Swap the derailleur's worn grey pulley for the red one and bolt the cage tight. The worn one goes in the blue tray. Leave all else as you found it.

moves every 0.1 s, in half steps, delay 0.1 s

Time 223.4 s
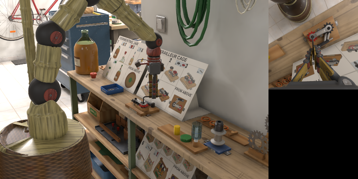C520 R518652648501600501507499600003e447521599

R480500456498602501500
R475500460498602501500
R466498466499602498500
R462500472500600500500
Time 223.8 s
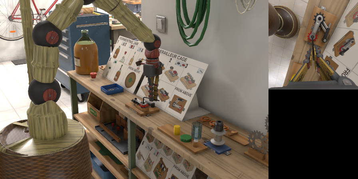C520 R514652640500600500570499571003e443519594

R463500480498588501500
R467500487499574503500
R476498492499554503500
R482500496500536500500
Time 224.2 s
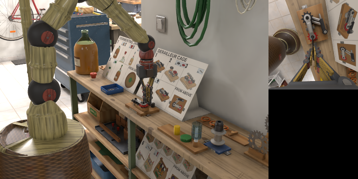C520 R508652637501600500598499520003e439517592

R490498497498518501500
hold
hold
R497500499500500500500
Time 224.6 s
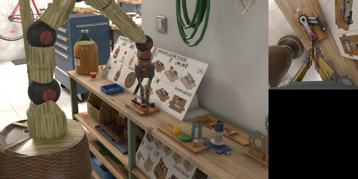C520 R506652636500600500600500508003e438517592

hold
hold
hold
R504498499500486500500
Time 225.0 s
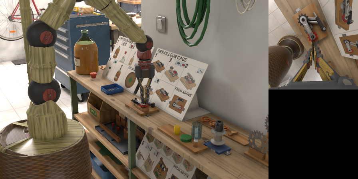C520 R506652636500600500600500507003e438517592

R508498499500476500500
R506494500500480500500
R502490499
R499486498
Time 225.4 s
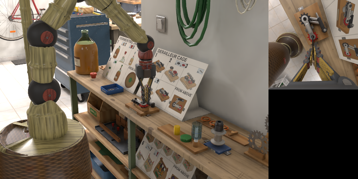C520 R508652636500600500598500518003e439517592

R499486498500498500500
R504492500500488500500
R510496503500476500500
R517498504500460500500
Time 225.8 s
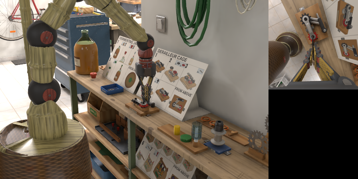C520 R508650637500600500597500523003e439517592

R520496508500444500500
R525496514500426500500
R528496524500412500500
R526496531500402500500
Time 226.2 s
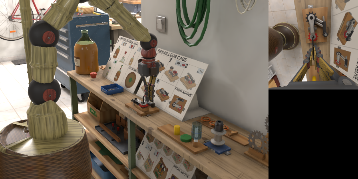C520 R513650639500600500579500561003e443519594

R522498537500398500500
R515496539500398500500
R507496542500396500500
R498496546502396499500
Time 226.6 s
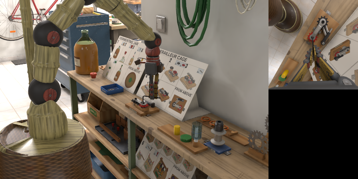C520 R517650647500600499521501598003e446521599

R489498545502396499500
R481496541502396499500
R475496537500396500500
R468496533500396500500
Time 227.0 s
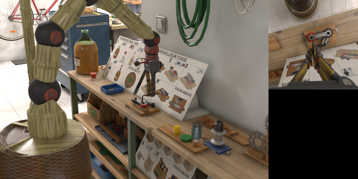C520 R515650656501600500451500587003e446522603

R462498529500396500500
R455496523501396502500
R452496516501398502500
R452494507500396500500
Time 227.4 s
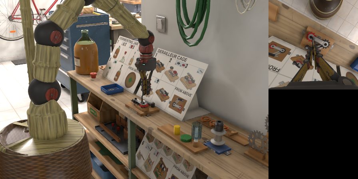C520 R507651662500600501405500533003e442521604

R451496499500396500500
R452496490498396501500
R455496483498398501500
R459498477498400501500
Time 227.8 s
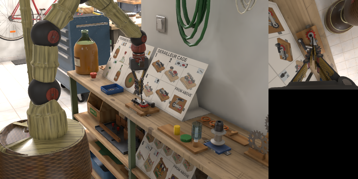C520 R498650662500600500407500462003e436518601

R464498473501402502500
R472496472499414503500
R481496473499430503500
R487496477498450501500
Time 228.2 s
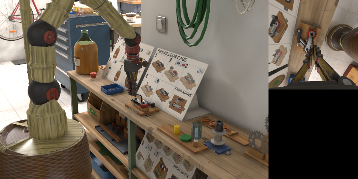C520 R491650657499600500448500415003e433516598

R492496484500466500500
R495496491500482500500
hold
hold
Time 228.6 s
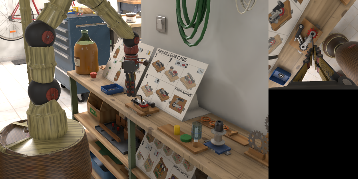C520 R490650654499600500467500406003e432516597

Re507494506
hold
hold
hold
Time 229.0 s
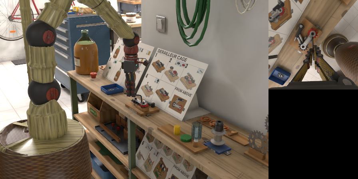C520 R490650654499600500467500406003e432516597

R501498497
R505498496
R509498495500502500500
R511498496500504500500
R509500497501506497500
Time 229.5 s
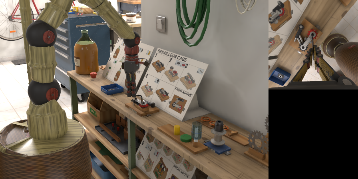C520 R491651654499600500466499406003e433516597

R507500497
hold
R499498498500500500500
R499498498
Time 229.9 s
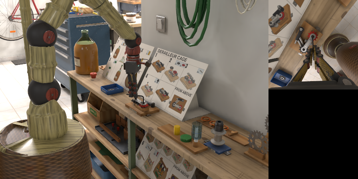C520 R493651654500600500464500407003e434516597

R499500498
R499500498
hold
R499502498
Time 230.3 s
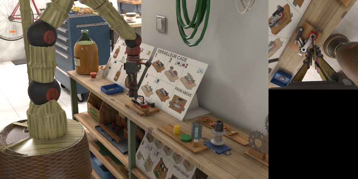C520 R493652654500600500464500407003e434516598

hold
hold
hold
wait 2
R501498502500512500500
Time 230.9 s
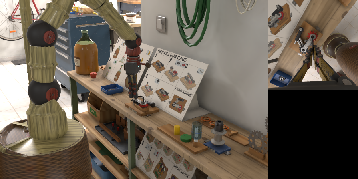C520 R493652654500600500464500407003e434517598

R503498507500526500500
R507498514500544500500
R514498520502560499500
R524498523502578499500
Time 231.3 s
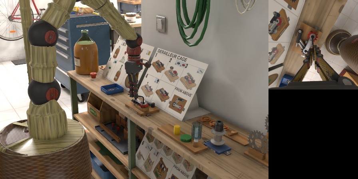C520 R495652657500600499440499420003e436518600

R531496525502594499500
R537498520502602499500
R542498514503602497500
R543498506503602497500
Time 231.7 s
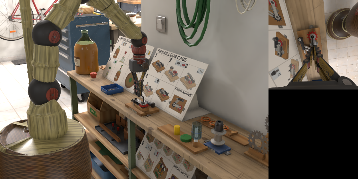C520 R502652662499600500403499475003e441520604

R544498497501602497500
R543498488502602499500
R542498480501602497500
R537498473501602497500
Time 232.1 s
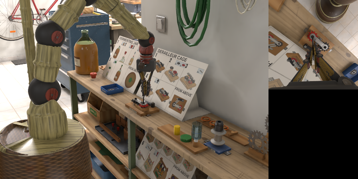C520 R511652661499600501410499544003e445522604

R532498467499604498500
R527498462499604498500
R520500456499602498500
R513498455499602498500
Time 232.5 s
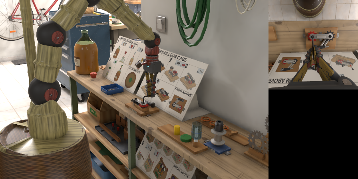C520 R517652654500600501462499592003e448522602

R505500451499602498500
R497500452497602499500
R489500453498602501500
R481500456500602500500
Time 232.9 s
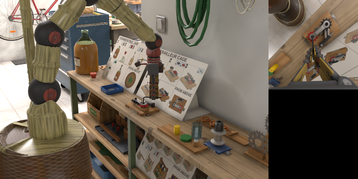C520 R518652645500600501531499595003e447521598

R474500458499602498500
R467498463497604499500
R463500469498604501500
R457500477501602502500
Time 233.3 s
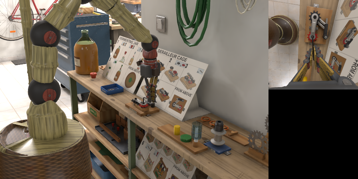C520 R512652638501600500586499551003e442518594

R456500484500602500500
R452498492498602501500
R453498500499600503500
R460500506501590502500
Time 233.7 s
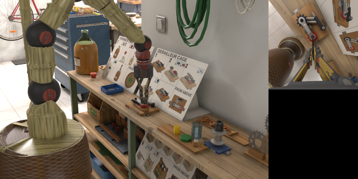C520 R503652636501600499599499483003e436516591

R467498508501574502500
R478498508501554502500
R485498506501538502500
R491498503500520500500
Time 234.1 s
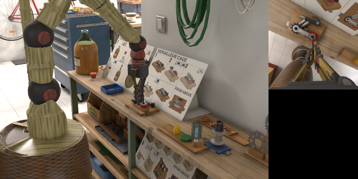C520 R498652638500600499583500445003e434515591

R496498500
hold
hold
hold
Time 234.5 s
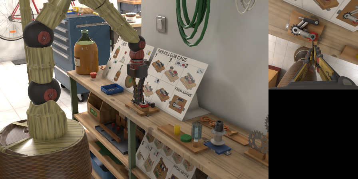C520 R498652638500600500581500442003e433515591

R504498494500488500500
R508498493500478500500
R506494493500482500500
R500488496
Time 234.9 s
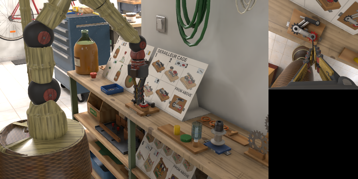C520 R499652638500600500587500451003e434515591

R499486498
R499488498500498500500
R503492497500488500500
R508496493500476500500
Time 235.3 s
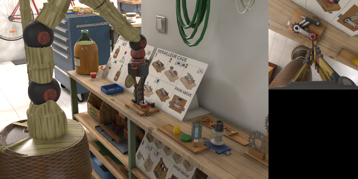C520 R499651638500600499589500454003e433515590

R516496492500458500500
R524496491500440500500
R534496494500420500500
R539498496498406501500
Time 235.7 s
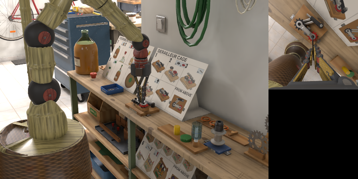C520 R504651636500600500600500491003e436516591

R543498506498396501500
R543496512500392500500
R538496522500390500500
R532496529500390500500
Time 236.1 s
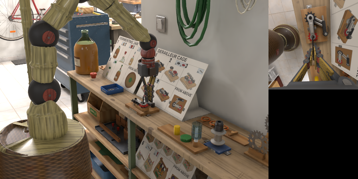C520 R513651639500600499580500560003e442518594

R525498538500388500500
R520496542500388500500
R510496543500390500500
R500496547502390499500
